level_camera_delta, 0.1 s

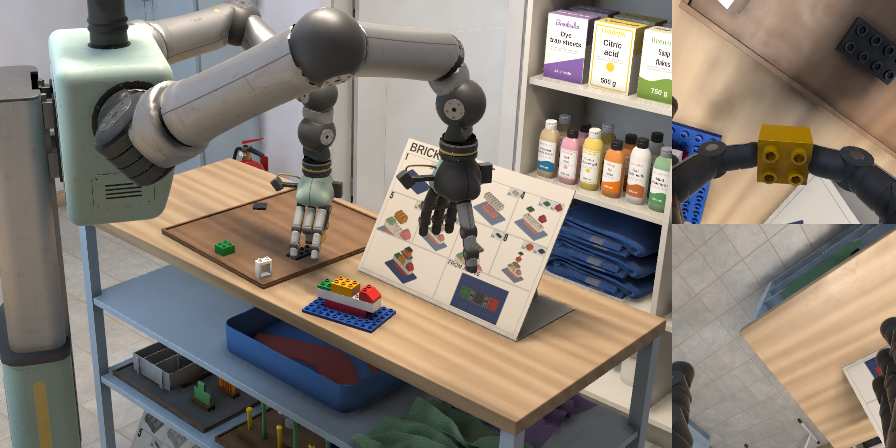R 192 691 1534, 0 100 0, -28 0 96, 126, tips 0 -75 145, 23 74 147, 0 74 147, -23 74 147. L -35 889 1990, 0 100 0, 30 0 95, 26, tips 0 22 128, 23 -79 145, 0 -21 130, -23 -84 142. Base. Camera 1835, 0 39 92, 100 -1 0

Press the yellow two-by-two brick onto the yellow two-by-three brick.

R500500500500500500500 L520493452500508500485t500490496i500500500m500515492r500504502 B500500500
